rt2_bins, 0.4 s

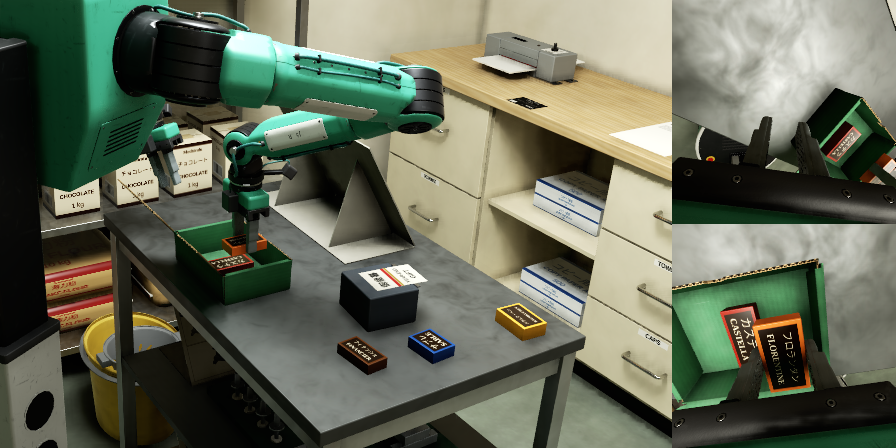R 408 -152 944, 1 0 -100, -51 -86 -1, 44. L 542 123 968, 1 -37 -93, 1 -93 37, 26. Base. Camera -1038 -996 1763, 83 37 -42, 43 -90 6

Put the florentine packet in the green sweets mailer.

0 125 130 92 128 128 128 159 128 128 128 128 128 128 194 128 128 128
